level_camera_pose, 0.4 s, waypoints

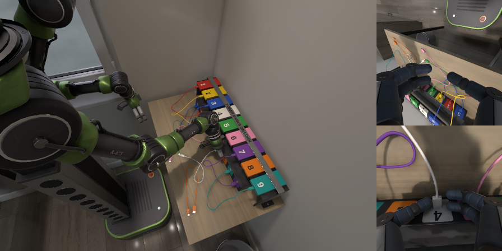R 161 886 463, 15 98 10, -40 -3 91, 23, tips 0 -21 129, 12 20 130, -12 19 130. L -223 759 570, 40 82 -41, -28 54 80, 25, tips 0 22 129, 12 -21 131, -12 -21 131. Base. Camera 910, 1 82 58, 100 -1 0
R540722366515598510460497591023t500500500i500500500m500500500 L444690393540582459472554580025t500500500i500500500m500500500 B500500500

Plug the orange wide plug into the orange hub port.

R540719365513599508462498592023t500499500m500501500 L444690392540582459472554580025
